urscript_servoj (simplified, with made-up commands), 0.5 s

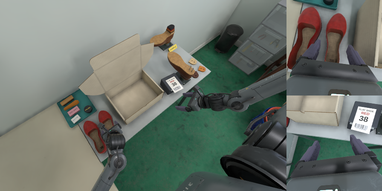R joints -19 100 -59 125 28 -13 -110, 290 -406 952, 62 23 -75, 31 -95 -4, 94. L joints 18 18 -72 96 38 -69 -143, 452 24 877, 60 0 -80, 0 -100 0, 82. Torso joints 555. Base. Head -39 65. Camera 207 -38 1666, 33 -27 -91, -63 -78 0
right: servoj([-0.3243, 1.7537, -1.0225, 2.1864, 0.4905, -0.2185, -1.9121])
right: rq_move(0)
left: servoj([0.3160, 0.3165, -1.2556, 1.6714, 0.6549, -1.2002, -2.4969])
left: rq_move(33)
set_torso([0.555])
set_base([0.000, 0.000, 0.0000])
set_head([-0.6825, 1.1323])

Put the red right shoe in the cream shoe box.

left: servoj([0.2929, 0.2963, -1.2101, 1.6120, 0.5886, -1.1444, -2.4758])
